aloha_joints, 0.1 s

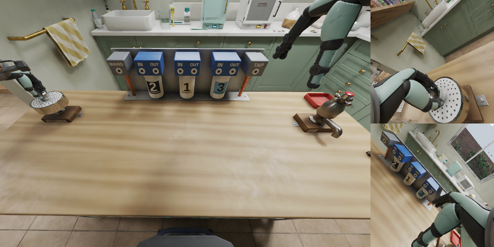R joints 128 82 -57 121 -125 125 -154, 442 -183 1126, 0 0 -100, 100 0 0, 81, tips 13 -10 103, 18 89 104, 3 90 105. L joints 70 95 -41 87 97 -86 71, 598 514 951, 0 0 -100, -86 -50 0, 22, tips 13 -21 105, 18 -57 105, 3 -55 105. Torso joints 125. Camera 234 1 1222, 64 0 -77, 0 -100 0
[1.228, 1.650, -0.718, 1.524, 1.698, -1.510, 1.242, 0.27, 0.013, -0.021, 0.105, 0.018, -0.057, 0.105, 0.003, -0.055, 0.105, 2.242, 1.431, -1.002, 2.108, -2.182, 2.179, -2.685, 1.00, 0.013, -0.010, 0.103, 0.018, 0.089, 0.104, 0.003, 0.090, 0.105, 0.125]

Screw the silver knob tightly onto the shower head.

[1.200, 1.661, -0.695, 1.508, 1.734, -1.444, 1.095, 0.05, 0.015, -0.045, 0.096, 0.017, -0.042, 0.101, 0.004, -0.047, 0.102, 2.242, 1.431, -1.002, 2.108, -2.182, 2.178, -2.685, 1.00, 0.013, -0.010, 0.103, 0.018, 0.089, 0.104, 0.003, 0.090, 0.105, 0.125]
